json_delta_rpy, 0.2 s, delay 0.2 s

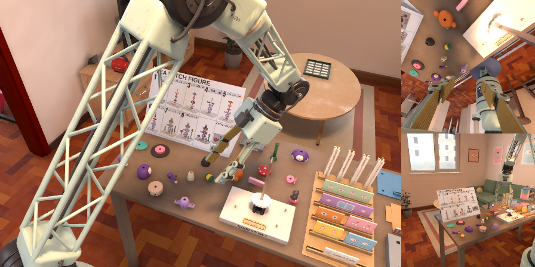R 536 -227 211, -35 43 -83, -78 -63 0, 84. Camera -125 -415 956, 70 27 -66, 38 -92 3

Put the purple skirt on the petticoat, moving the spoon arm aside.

{"arm": {"position": {"x": 8.8, "y": 43.3, "z": -17.4}, "rotation": {"roll": -0.3, "pitch": -0.2, "yaw": 9.4}}}
